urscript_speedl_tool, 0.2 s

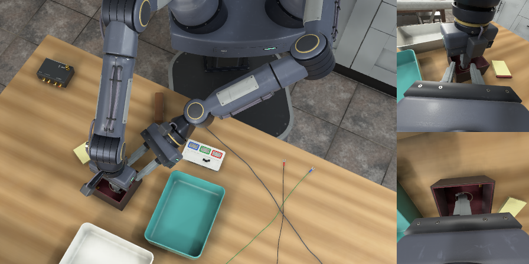R -183 1383 544, -1 100 -1, -86 0 50, 0. L -135 1333 568, -75 41 -52, -57 0 82, 36. Base. Camera 1402, 2 89 45, 100 -2 0

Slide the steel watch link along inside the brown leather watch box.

speedl(in_tool([-0.025, 0.021, 0.000, 0.00, 0.00, 0.00]), a=5) # right
rq_move(255) # right
speedl(in_tool([0.000, 0.000, 0.000, 0.00, 0.00, 0.00]), a=5) # left
rq_move(172) # left
set_base([0.000, 0.000, 0.00])
